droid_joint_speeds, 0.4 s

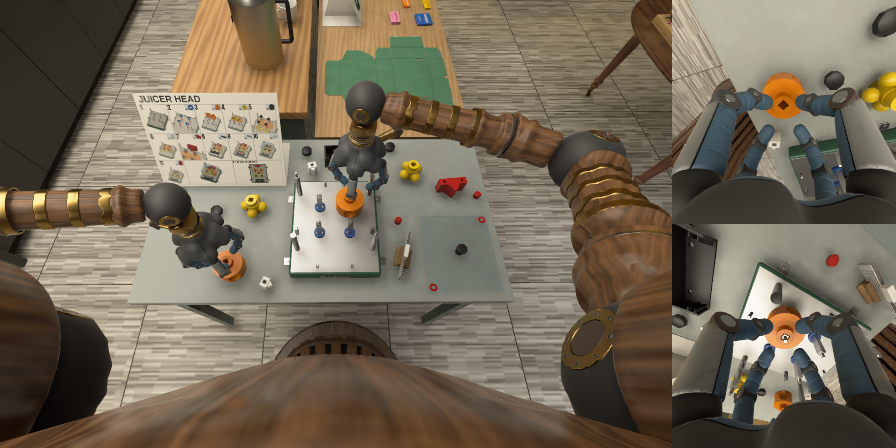R joints 36 65 -96 110 65 -93 -89, 577 -57 168, -1 0 -100, -96 29 1, 51, tips 0 -35 179, 35 0 178, 0 35 179, -35 0 179. L joints 75 85 -132 138 54 -67 -77, 377 318 110, 0 0 -100, 86 51 0, 52, tips 0 36 179, 35 0 178, 0 -35 178, -35 0 179. Torso joints 462. Base. Head 0 64. Camera 98 3 885, 44 0 -90, 0 -100 0

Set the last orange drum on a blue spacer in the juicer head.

[0.25, 0.08, 0.06, -0.21, 0.08, 0.06, -0.19, 0.74, 0.000, 0.000, 0.000, 0.000, 0.000, 0.000, 0.000, 0.000, 0.000, 0.000, 0.000, 0.000, 0.04, -0.08, 0.01, -0.02, -0.03, -0.06, 0.24, 0.74, 0.000, 0.000, 0.000, 0.000, 0.000, 0.000, 0.000, 0.000, 0.000, 0.000, 0.000, 0.000, 0.002, 0.000, 0.000, 0.000, 0.00, 0.00]
